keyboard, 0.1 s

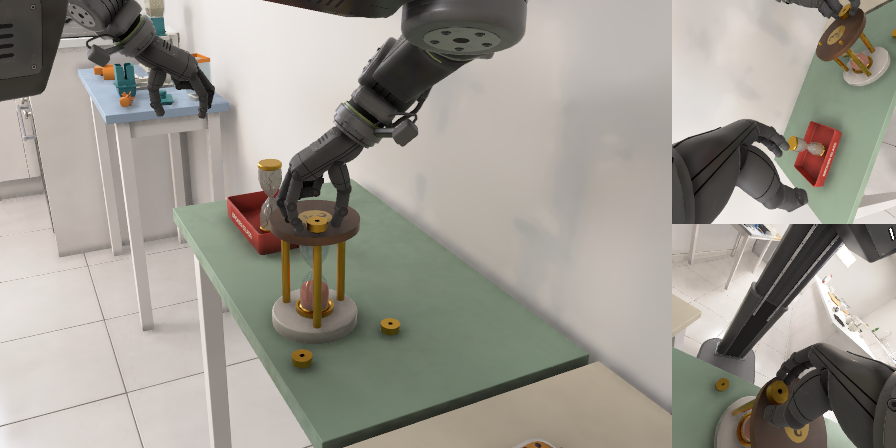R -20 357 773, 0 100 0, -98 0 -19, 35, tips 13 15 105, 20 63 105, 5 63 105, -9 33 55, -18 32 50. L -237 288 1030, -3 95 31, -100 0 -9, 50, tips 13 -7 105, 20 -71 106, 5 -70 105, -8 -34 56, -18 -32 50. Base. Camera 533, 0 42 91, 100 -1 0

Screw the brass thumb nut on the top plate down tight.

R> x13 thumb 0 6 0 index 0 -5 0 middle 0 -5 0
